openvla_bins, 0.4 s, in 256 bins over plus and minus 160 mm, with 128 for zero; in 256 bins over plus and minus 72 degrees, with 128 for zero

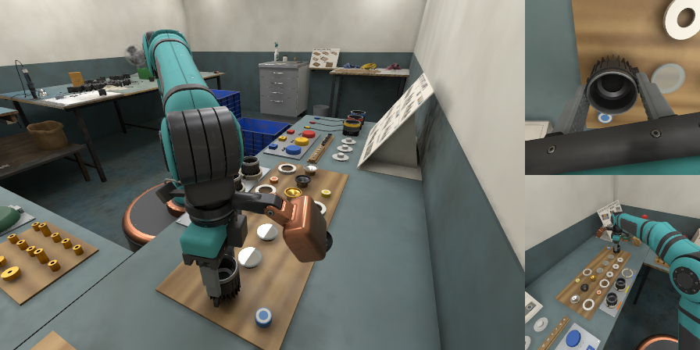R -68 158 401, 1 87 49, 22 -48 85, 56. Camera 391, -2 -87 -49

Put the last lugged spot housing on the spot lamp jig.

106 80 179 128 136 132 112
